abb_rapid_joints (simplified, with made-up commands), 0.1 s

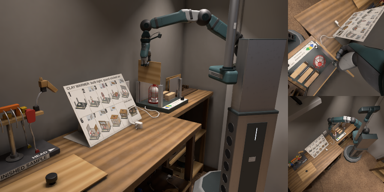R joints -81 48 56 74 -57, 175 601 306, 45 -37 -81, -59 56 -58, 0, tips 18 52 119, 23 63 100, 5 66 107. Torso joints 778. Base. Camera -1205 867 471, 95 -16 -27, -17 -99 0
MoveAbsJ [-81.0,48.3,55.5,73.6,-56.7], v10, fine, tool0;
g_MoveTo 0.0;
Set_thumb [18.2,51.7,119.1];
Set_index [22.8,63.0,100.3];
Set_middle [5.1,66.0,106.6];
Set_torso [777.7];
Set_base [0.0,0.0,0.0];

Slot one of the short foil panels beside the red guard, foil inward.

MoveAbsJ [-81.3,47.9,56.7,72.9,-56.5], v50, fine, tool0;
Set_thumb [22.3,70.3,107.5];
Set_index [22.4,60.0,100.5];
Set_middle [5.1,64.0,106.7];
Set_base [-0.1,0.0,0.0];
